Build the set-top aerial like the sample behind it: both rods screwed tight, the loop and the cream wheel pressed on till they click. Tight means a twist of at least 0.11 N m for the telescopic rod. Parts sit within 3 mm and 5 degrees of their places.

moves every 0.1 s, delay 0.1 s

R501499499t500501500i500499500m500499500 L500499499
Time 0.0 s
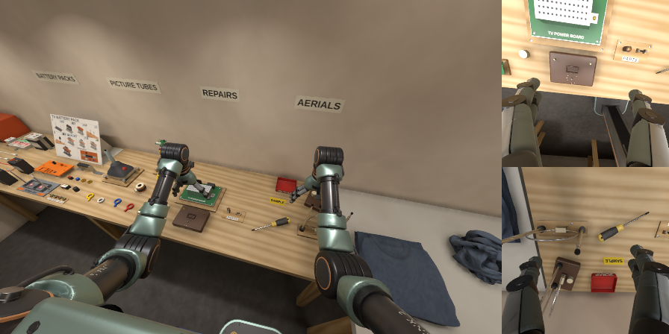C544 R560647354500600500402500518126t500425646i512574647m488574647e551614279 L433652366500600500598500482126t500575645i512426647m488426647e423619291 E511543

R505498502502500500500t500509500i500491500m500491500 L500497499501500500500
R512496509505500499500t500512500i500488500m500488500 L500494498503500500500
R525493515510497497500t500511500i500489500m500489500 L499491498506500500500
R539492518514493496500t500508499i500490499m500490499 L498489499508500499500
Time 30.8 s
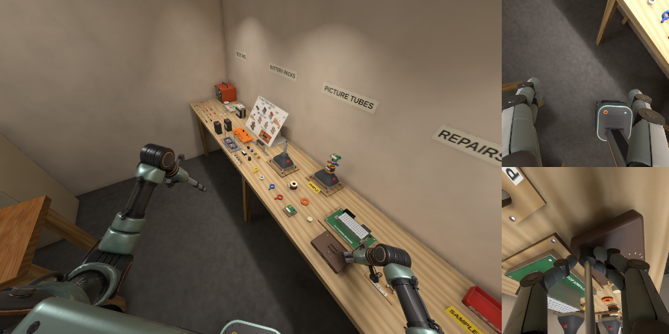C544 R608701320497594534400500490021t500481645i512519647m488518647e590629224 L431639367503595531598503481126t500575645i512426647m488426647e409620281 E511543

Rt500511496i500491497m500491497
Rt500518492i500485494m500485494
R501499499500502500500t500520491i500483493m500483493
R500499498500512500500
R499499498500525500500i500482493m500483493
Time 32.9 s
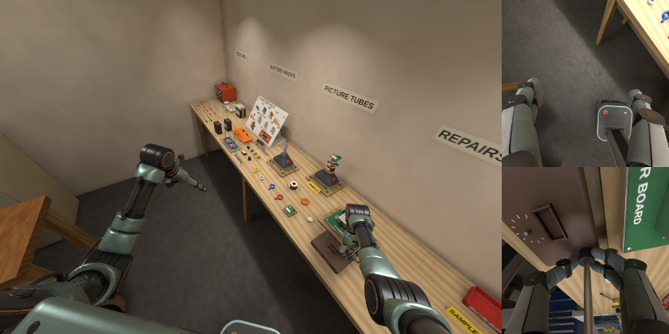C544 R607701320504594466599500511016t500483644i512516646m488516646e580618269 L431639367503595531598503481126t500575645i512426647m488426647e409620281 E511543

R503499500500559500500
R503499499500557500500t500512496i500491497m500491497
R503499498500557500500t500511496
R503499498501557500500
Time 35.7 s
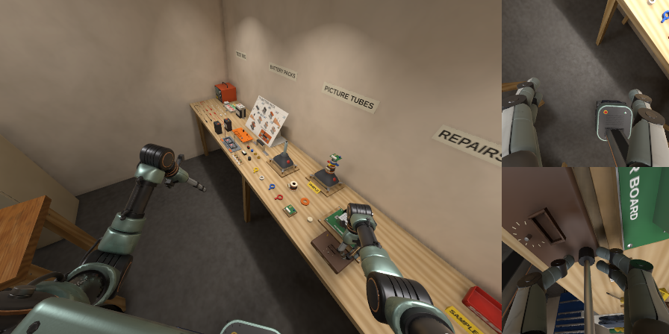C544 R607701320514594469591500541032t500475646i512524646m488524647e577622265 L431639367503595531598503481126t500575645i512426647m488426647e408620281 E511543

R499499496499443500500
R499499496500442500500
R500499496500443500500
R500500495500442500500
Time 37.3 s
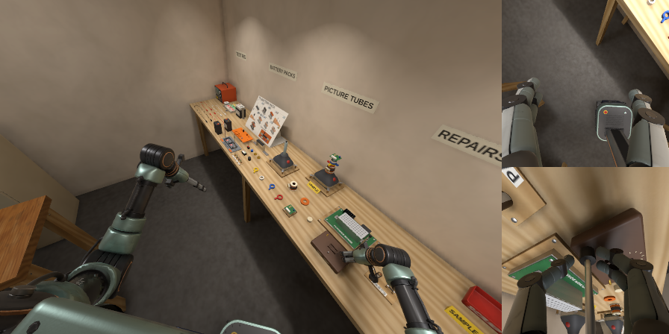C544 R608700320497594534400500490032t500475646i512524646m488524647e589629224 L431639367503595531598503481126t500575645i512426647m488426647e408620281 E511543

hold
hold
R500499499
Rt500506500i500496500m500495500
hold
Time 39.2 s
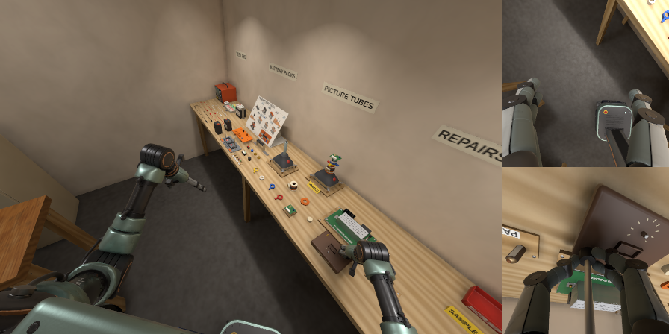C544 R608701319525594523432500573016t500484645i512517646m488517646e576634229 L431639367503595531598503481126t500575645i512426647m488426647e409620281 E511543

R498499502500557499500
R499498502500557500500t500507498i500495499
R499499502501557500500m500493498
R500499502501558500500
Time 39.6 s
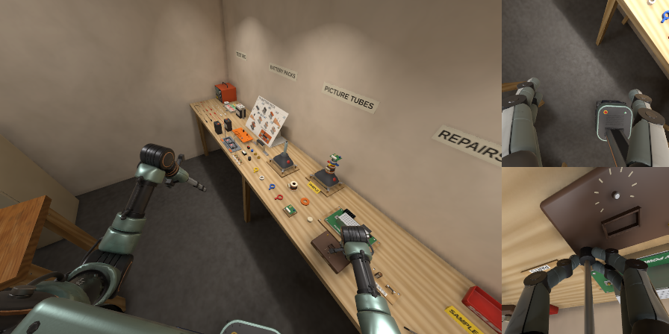C544 R607701319534594498507500600016t500484645i512517646m488517646e570632244 L431639367503595531598503481126t500575645i512426647m488426647e409620281 E511543

R501499502500557500500i500496499m500494498
R501499502500558500500t500506498i500497499m500495498
R502499502501557500500t500505498
R503499501501556500500i500498499m500496498
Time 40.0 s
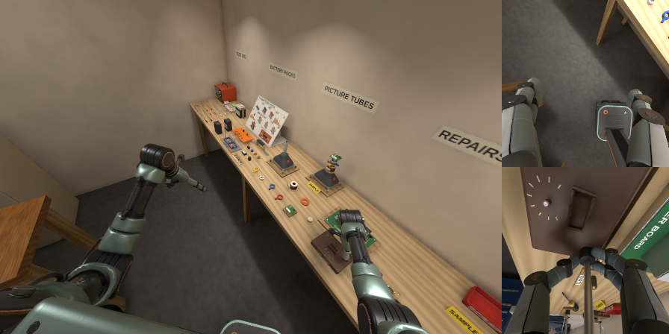C544 R607701320522594473577500563016t500484645i512517646m488517646e574625261 L431639367503595531598503481126t500575645i512426647m488426647e409620281 E511543

R503499500500557500500i500497499m500495498
R503499500500557499500t500507498i500496499
R503499499500557499500t500509497i500494498m500492498
R504499498501557500500i500495498m500493498
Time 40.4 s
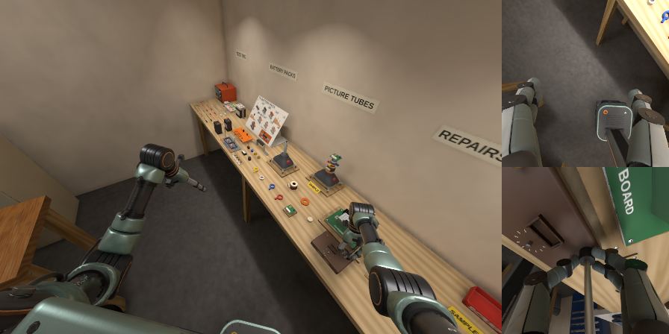C544 R607701320496594465599500487016t500484645i512517646m488517646e583615272 L431639367503595531598503481126t500575645i512426647m488426647e409620281 E511543

R504499497501557500500i500494498
R503499497501557499500
R503499496500557499500
R502499496500557500500t500508497i500496499m500494498
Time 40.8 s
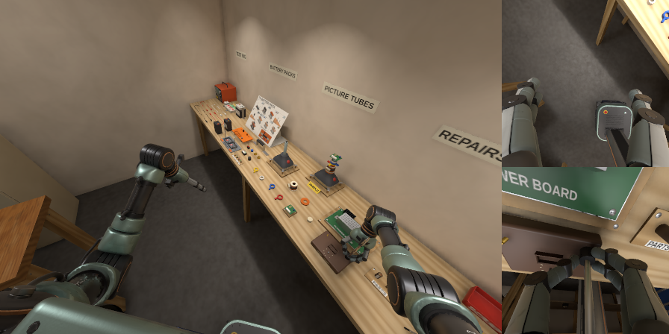C544 R608700321473594480559500419016t500484645i512517646m488517646e590615266 L431639367503595531598503481126t500575645i512426647m488426647e408620281 E511543

R502499495501557500500
R501499495501549500500t500507497
R500499496500537500500
R500499497500522500500m500495498
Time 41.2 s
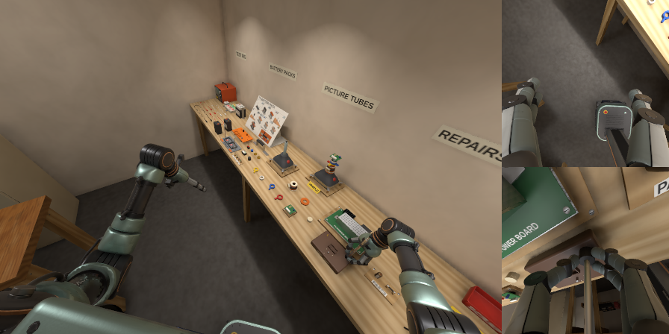C544 R608700320466594502495500400016t500484645i512517646m488517646e594622251 L431638367503595531598503481126t500575645i512426647m488426647e408620281 E511543

Rt500506498i500497499m500496499
R499499499t500508497i500496498m500495498
Rm500494498
Rt500505498i500498499m500496498
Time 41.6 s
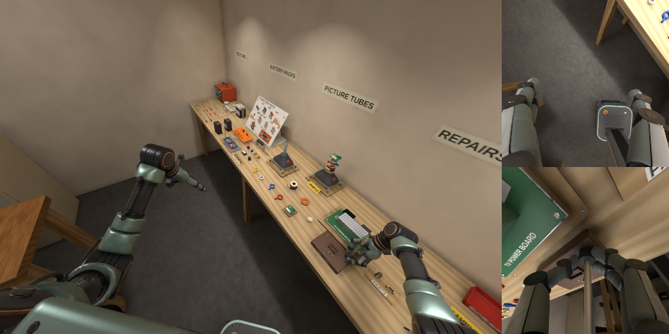C544 R608700320466594504487500401016t500483645i512517646m488517646e595622249 L431639367503595531598503481126t500575645i512426647m488426647e408620281 E511543

Rt500506498i500497499m500495498
Rt500507498i500496499
R499499498t500508497m500494498
Ri500495498
hold
Rt500509497m500493498
Rt500510496i500494498
Rt500505498i500497499m500496499
R499499499500498500500t500501500i500499500m500499500
R499499499500493500500t500499500i500501500m500502500
R499499500500483500500t500498500i500503500m500503500
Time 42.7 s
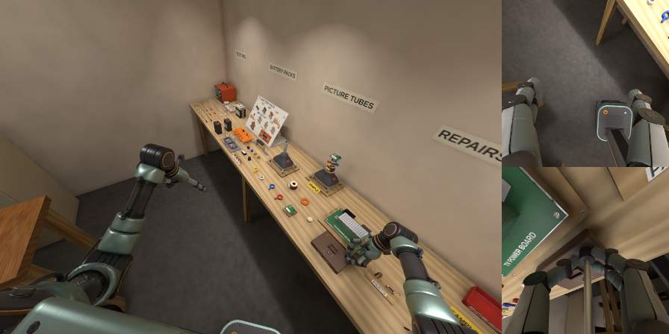C544 R608701320466594504489500401017t500483645i512517646m488517646e595622250 L431639367503595531598503481126t500575645i512426647m488426647e408620281 E511543

R498499501500471500500t500496500i500504500m500504500
R498499502500457500500t500494500i500506500m500505500
R498499502500448500500t500494500
R497498502500443500500t500496500i500503501m500503500
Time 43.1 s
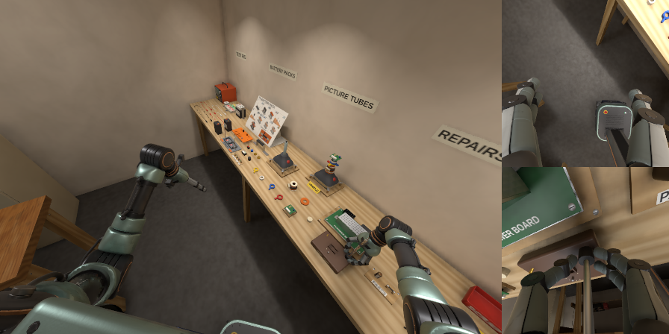C544 R608701321468594488536500407027t500477646i512522646m488522646e592617263 L431639367503595531598503481126t500575645i512426647m488426647e408620281 E511543

R496498500500444500500
R496498500500444500500
R497498498500444500500
R497498498500443500500
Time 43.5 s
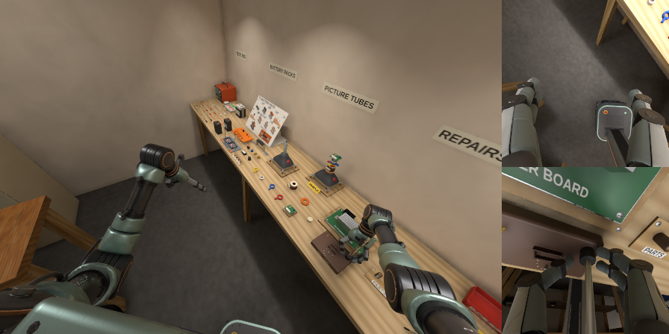C544 R607701321486594469592500460032t500475646i512524647m488524646e585614272 L431639367503595531598503481126t500575645i512426647m488426647e408620281 E511543

R497499497500444500500
R497499497500445500500
R497499497500444500500
R498499496500443500500
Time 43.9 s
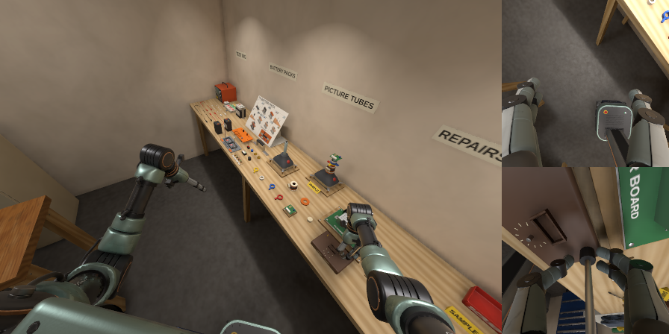C544 R607700320513594468592500538032t500475646i512524647m488524646e576623264 L431639367503595531598503481126t500575645i512426647m488426647e409620281 E511543

R499499496500443500500
R499500496500445500500
R500500496500444500500
R501500496500444500500
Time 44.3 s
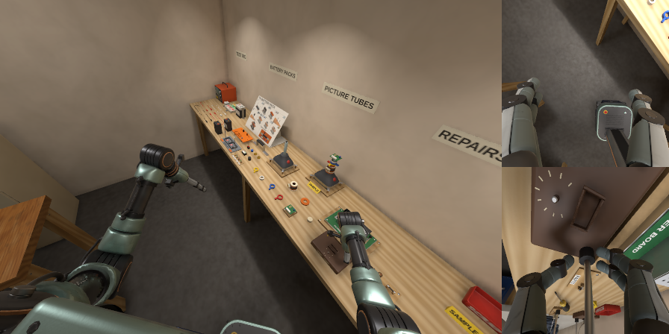C544 R607700320532594488537500593032t500475646i512524647m488524646e570631248 L431639367503595531598503481126t500575645i512426647m488426647e409620281 E511543

R502499496500443500500
R502499496500443500500
R503499497500443500500
R503500497500444500500
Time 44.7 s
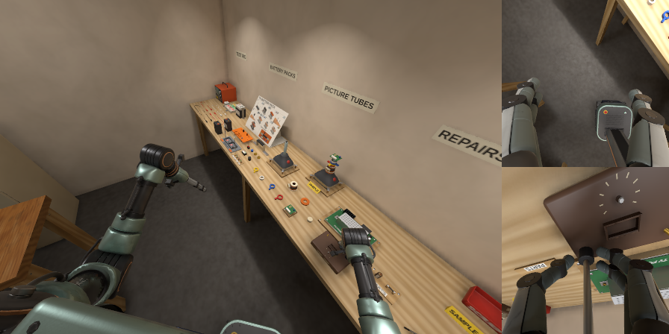C544 R607700319531594514459500591032t500475646i512524647m488524646e573634232 L431639367503595531598503481126t500575645i512426647m488426647e409620281 E511543

R503500498500444500500
R503500498500446500500
R503500499500446500500
R503500499500448500500
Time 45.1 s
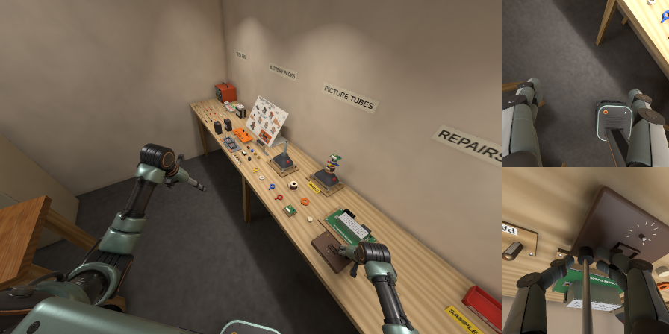C544 R608700319512594532406500535032t500475646i512524647m488524646e584631224 L431639367503595531598503481126t500575645i512426647m488426647e409620282 E511543

R502499500500451500500
R502498500500457500500
R501499500500465500500
R500499500500480500500
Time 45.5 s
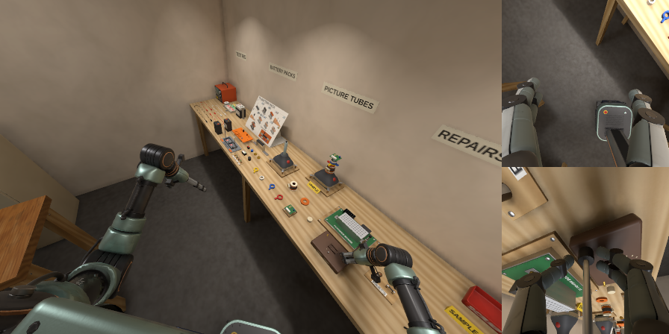C544 R608700319490594533404500471032t500475646i512524647m488524646e592628226 L431639367503595531598503481126t500575645i512426647m488426647e409620281 E511543

hold
hold
hold
Rt500505500i500495500m500495500
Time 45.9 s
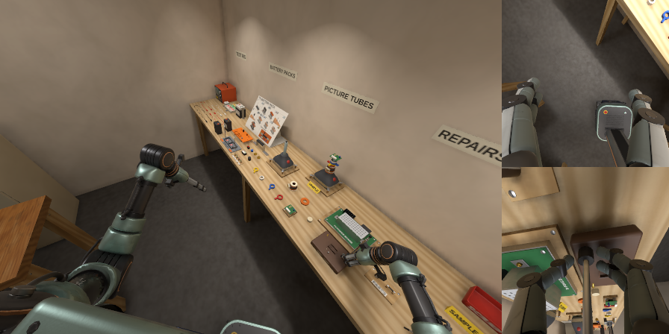C544 R608700319486594531408500460032t500475646i512524647m488524646e593628227 L431639367503595531598503481126t500575645i512426647m488426647e409620281 E511543

hold
Rt500505500i500495500
Rt500505500i500495500m500495500
Rt500505500i500495500m500495500
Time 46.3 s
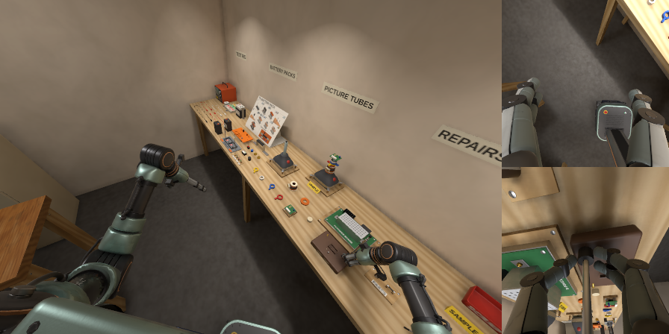C544 R608701319487594531408500460022t500480646i512519647m488519646e593628227 L431639367503595531598503481126t500575645i512426647m488426647e409620281 E511543

Rt500503499i500498499m500498499
Rt500514494i500490496m500491496
Rt500523488i500482492m500484493
R499499499500506500500t500524488i500482492m500484493
R499499498500519500500t500525488i500481492m500482493
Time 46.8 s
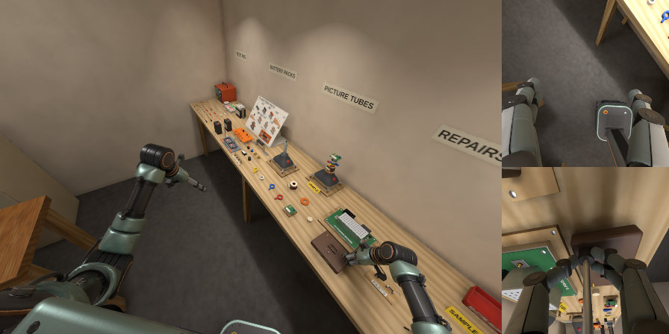C544 R608701319487594531408500461015t500483644i512515646m488515645e592628226 L431639367503595531598503481126t500575645i512426647m488426647e408620281 E511543

R498498498500532500500t500525487i500480491m500481492
R497498498500542500500t500525487
R496499498500549500500
R496499499501552500500
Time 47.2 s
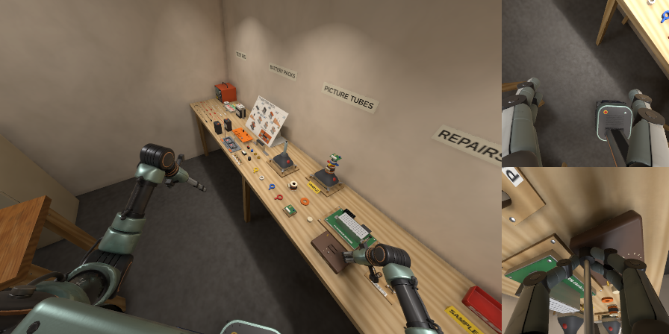C544 R608701319503594534400500507014t500484644i512515646m488515645e585631224 L431639367503595531598503481126t500575645i512426647m488426647e408620281 E511543

R496498499501554500500
R497498500500555500500
R497499501500555500500
R497498502500555499500
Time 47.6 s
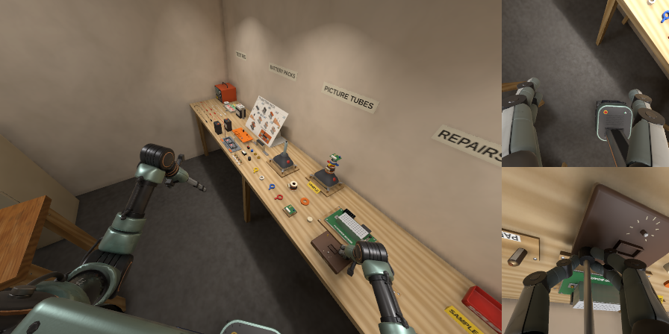C544 R607701319525594523433500574014t500484644i512515646m488515645e574634230 L431639367503595531598503481126t500575645i512426647m488426647e409620281 E511543

R498498502500556500500
R498498502500556500500
R499498503500556500500
R500498503500555500500
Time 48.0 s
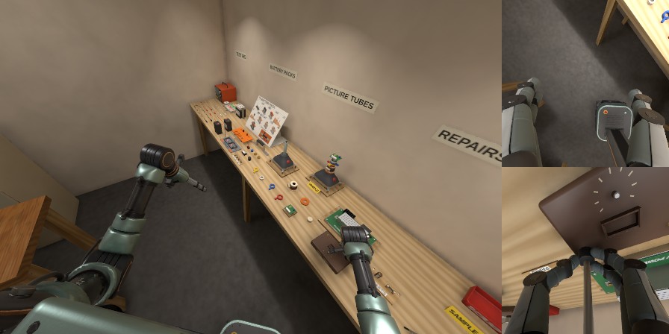C544 R607701319534594497506500600014t500484644i512515646m488515645e570632246 L431639367503595531598503481126t500575645i512426647m488426647e409620281 E511543

R500498503501555500500
R500499502501555499500
R501498502500556499500t500524488i500481492m500482492
R501498501500556500500
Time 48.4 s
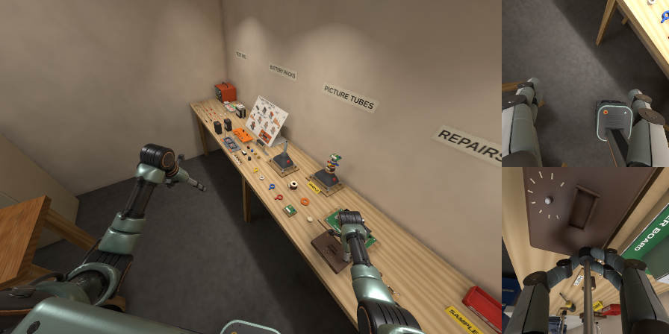C544 R607701320523594474575500566014t500484644i512515646m488515645e574624262 L431639367503595531598503481126t500575645i512426647m488426647e409620281 E511543

R502499501501556500500
R502499500501556500500
R502498500501555500500
R502498499500549500500t500523489m500482493
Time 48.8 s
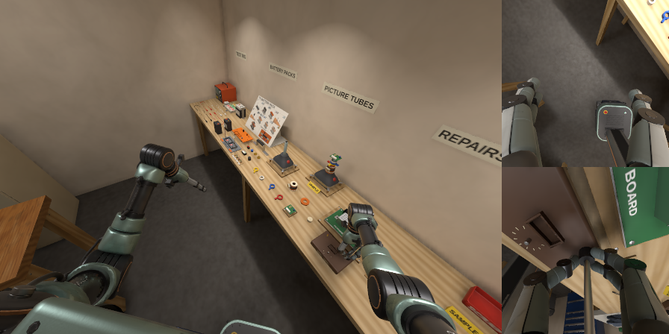C544 R607701320498594466600500493014t500484644i512515646m488515645e583615271 L431639367503595531598503481126t500575645i512426647m488426647e408620281 E511543

R502499499500543500500t500517493i500486495m500487495
R501499499500535500500t500516493i500487495m500488495
R501498498500529500500t500518492i500485494m500486494
R500499498500524500500t500520490i500484494m500483493
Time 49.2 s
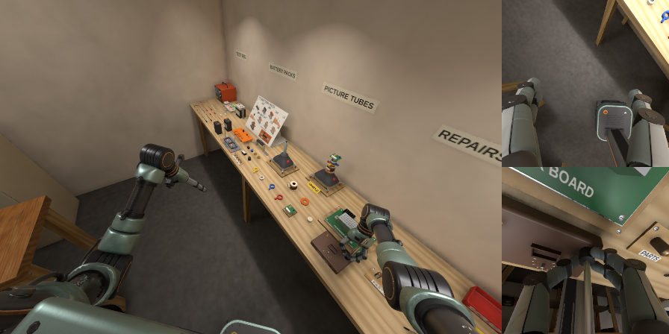C544 R607701321479594472580500440015t500484645i512515646m488516646e588613270 L431639367503595531598503481126t500575645i512426647m488426647e408620281 E511543

R500499498500520499500t500523489i500483493m500481492
R500499498500518499500
R499499498500514500500
Rt500522489
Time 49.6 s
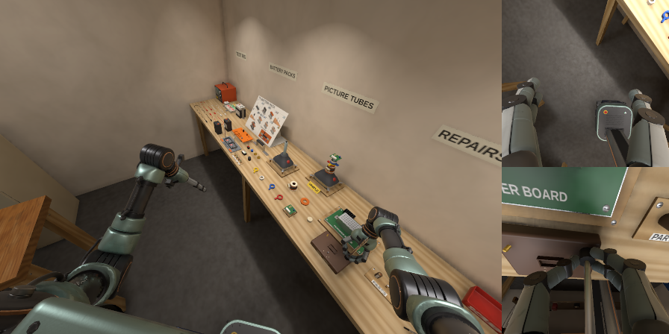C544 R608701321473594479561499420014t500484645i512515645m488516646e590615267 L431639367503595531598503481126t500575645i512426647m488426647e408620281 E511543

R499499498500503500500
hold
hold
Rt500514494i500489496m500487495
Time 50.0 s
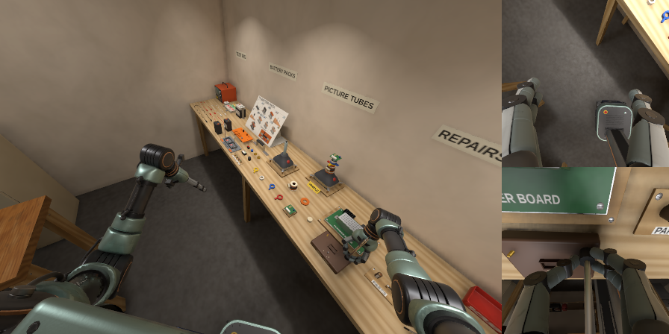C544 R608701320472594480557499418015t500483645i512515646m488517646e590616266 L431639367503595531598503481126t500575645i512426647m488426647e408620281 E511543

Rt500503499i500497499m500497499
Rt500499500i500501500m500501500
Rt500498500i500503500m500502500
Rt500497500i500504500m500503500
Rt500495500i500505500m500505500
Rt500493500i500507500m500506500
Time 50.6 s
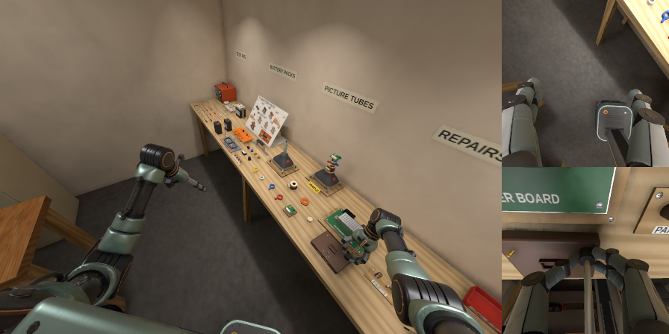C544 R607701320472594480557499418023t500480645i512519646m488520646e590616266 L431639367503595531598503481126t500575645i512426647m488426647e408620281 E511543

hold
Ri500504501
hold
hold
R500498499
